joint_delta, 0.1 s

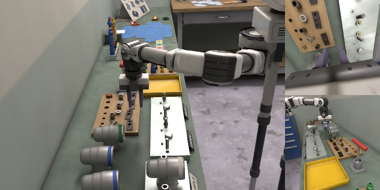R joints -62 106 90 111 75 84 42, 699 45 131, 0 -1 -100, -100 0 0, 31. Torso joints 624. Base. Camera 600 1145 746, 6 -88 -46, -100 -4 -5

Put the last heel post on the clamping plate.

R576483527367514509558500 B500500500
